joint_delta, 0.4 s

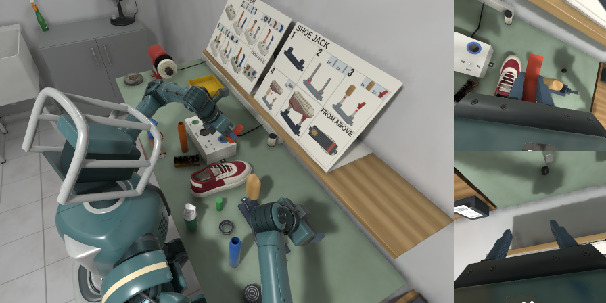R joints 104 64 -78 126 -111 84 -119, 482 -246 1084, 72 0 -70, 0 100 0, 78. L joints 100 42 -65 119 81 -102 -99, 449 139 1102, 54 -9 -84, 9 -98 16, 23. Torso joints 322. Base. Camera 118 -472 1749, 32 61 -72, 89 -46 0

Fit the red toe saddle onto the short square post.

R500500500500501500500500 L557473461485509511395477 B500500500
